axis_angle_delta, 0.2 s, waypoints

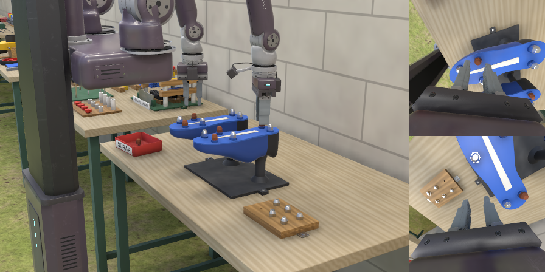R 417 -156 234, 0 1 -100, 40 92 1, 30. L 347 131 234, 0 1 -100, 88 -48 0, 30. Base. Camera -439 -1363 641, 46 84 -30, 87 -49 -1

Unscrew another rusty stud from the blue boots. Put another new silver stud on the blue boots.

right position: -1.4 -5.7 -2.1; rotation: -0.06 0.06 1.00 6.0
left position: 0.1 -0.5 0.0; rotation: -0.23 0.23 -0.95 1.5
base: 0.0 0.0 0.0
